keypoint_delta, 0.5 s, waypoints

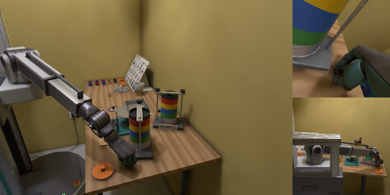R -83 577 588, 0 100 0, 93 0 -38, 23, tips 15 29 122, 24 67 123, 7 67 123, -8 31 78, -18 32 70. Base. Camera 1376, 0 40 91, 100 0 0

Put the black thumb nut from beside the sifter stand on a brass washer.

R500501500515499494483499507t503517494i499491498m499491497r500499496l502499496 B500500500
